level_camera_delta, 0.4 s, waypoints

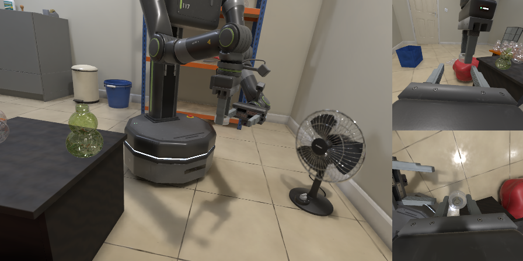R 94 177 580, 0 100 0, -38 0 -92, 41. L 151 189 624, -54 4 -84, -84 0 54, 66. Camera 326, 4 36 93, 99 -11 0

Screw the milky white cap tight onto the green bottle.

R386488493499425500490 L498501501500501500534
